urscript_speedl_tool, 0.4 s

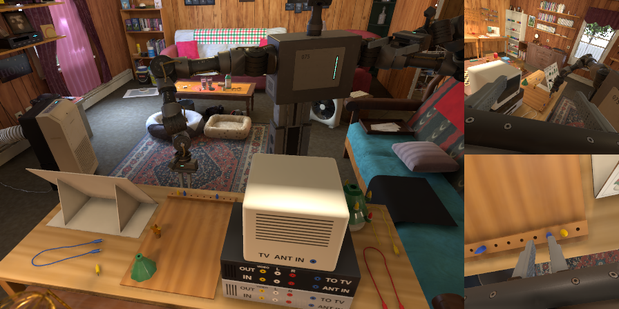R -229 757 931, -1 99 -15, -99 1 16, 22. L 492 209 934, -95 14 -29, -29 0 96, 110. Camera 1600, -2 54 84, 100 3 0

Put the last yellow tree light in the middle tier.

speedl(in_tool([-0.008, 0.074, 0.014, 0.00, 0.00, 0.00]), a=5) # right
rq_move(204) # right
speedl(in_tool([0.000, 0.000, 0.000, 0.00, 0.00, 0.00]), a=5) # left
rq_move(0) # left
